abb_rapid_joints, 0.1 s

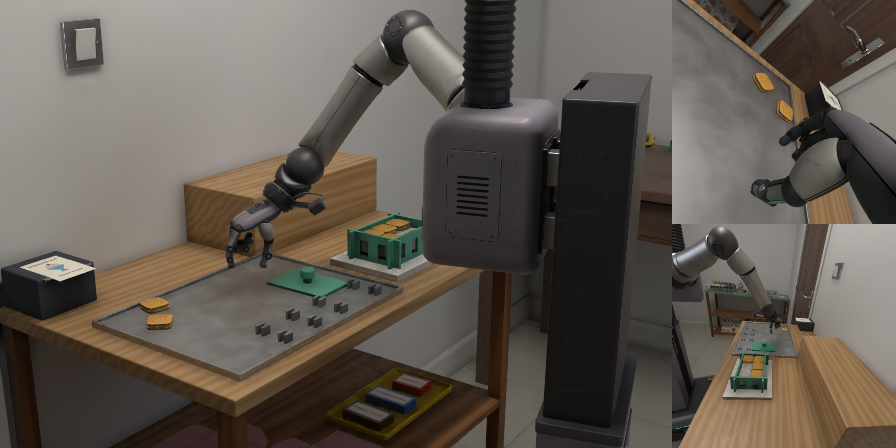R joints 130 38 7 104 61 -16 -132, 513 -186 870, 9 9 -99, 71 69 13, 30, tips 13 10 104, 12 68 105, 6 37 63, -8 34 55. Torso joints 767. Base. Camera -209 1184 1421, 36 -89 -30, -93 -37 -1
MoveAbsJ [130.1,37.5,6.5,103.6,60.7,-15.7,-132.3], vmax, fine, tool0;
g_MoveTo 30.3;
Set_thumb [12.6,9.6,104.3];
Set_index [12.4,68.3,105.0];
Set_middle [5.5,36.9,62.6];
Set_ring [-8.2,34.1,55.4];
Set_torso [767.0];
Set_base [0.0,0.0,0.0];

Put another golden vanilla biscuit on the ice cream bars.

MoveAbsJ [118.3,35.5,26.9,99.4,67.3,4.3,-131.5], vmax, fine, tool0;
g_MoveTo 30.1;
Set_thumb [13.0,10.4,104.3];
Set_index [12.4,68.4,105.0];
Set_middle [5.5,36.9,61.8];
Set_ring [-8.2,34.1,55.5];
